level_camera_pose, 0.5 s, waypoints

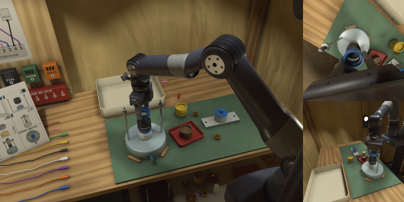R -72 748 832, 0 100 0, 40 0 92, 56. Base. Camera 1761, -3 64 77, 100 5 0
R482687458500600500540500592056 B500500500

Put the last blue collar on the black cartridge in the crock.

R482693458500600500540500592048
